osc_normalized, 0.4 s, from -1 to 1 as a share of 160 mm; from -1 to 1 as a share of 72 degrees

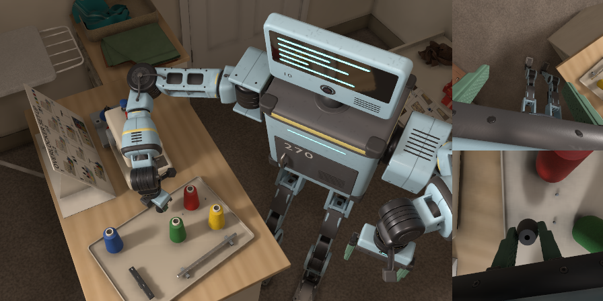R 350 -414 66, -20 2 -98, 12 99 0, 30. L 388 254 406, 1 -1 -100, 7 -100 1, 110. Base. Camera 961 176 1430, -54 -30 -79, -50 87 1

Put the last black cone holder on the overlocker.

[-0.061, -0.189, 0.597, 0.000, 0.000, -0.160, 0.55, 0.000, 0.000, 0.000, 0.000, 0.000, 0.000, -1.00, 0.000, 0.000, 0.000]
